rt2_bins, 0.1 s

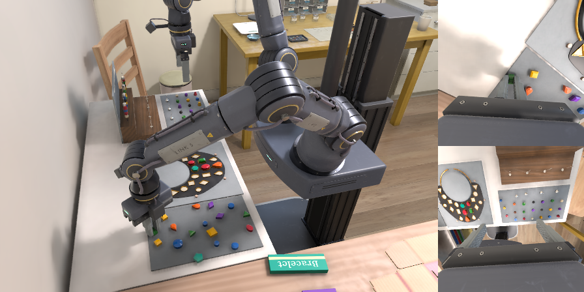R 408 -178 1034, 0 0 -100, 0 -100 0, 110. L 576 264 821, 0 0 -100, -86 -51 0, 11. Camera 555 830 1497, -21 -77 -61, -97 26 0

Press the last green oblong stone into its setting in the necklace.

0 128 128 128 128 128 128 0 128 127 134 128 127 130 254
